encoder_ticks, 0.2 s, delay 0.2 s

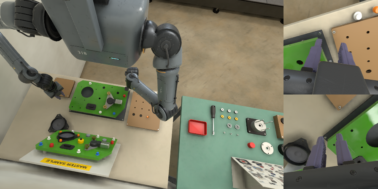R joints -34 74 -31 122 -33 -41 38, 129 -360 140, 0 1 -100, -86 50 0, 24. L joints 30 16 -136 108 -37 -73 -36, -59 105 84, 0 0 -100, 44 90 0, 37. Torso joints 728. Base. Camera 451 206 1135, -40 -2 -92, -17 98 5
1665,2890,1700,3437,1676,1578,2483,24,2393,2233,504,3282,1624,1220,1642,37,728,0,0,2048

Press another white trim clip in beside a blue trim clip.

1666,2887,1699,3436,1675,1576,2482,24,2418,2269,379,3296,1913,1232,1586,37,729,0,0,2048
